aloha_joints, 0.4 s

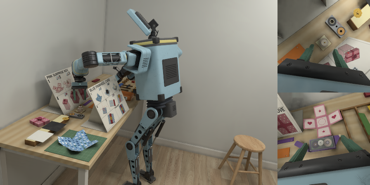R joints 49 8 -71 114 1 -89 -126, 401 76 105, 63 28 -73, 40 -92 -1, 110. L joints 112 75 -125 106 84 -87 1, 316 488 91, -35 21 -91, 52 85 0, 64. Torso joints 486. Base. Camera -922 1574 727, 53 -79 -32, -81 -58 11
[1.957, 1.301, -2.175, 1.854, 1.471, -1.517, 0.021, 0.58, 0.850, 0.139, -1.236, 1.988, 0.024, -1.548, -2.206, 1.00, 0.486, 0.000, 0.000, 0.000]

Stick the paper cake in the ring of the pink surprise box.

[1.891, 1.303, -2.188, 1.826, 1.444, -1.438, 0.015, 0.58, 0.850, 0.139, -1.235, 1.988, 0.026, -1.548, -2.207, 1.00, 0.486, 0.000, 0.000, 0.000]
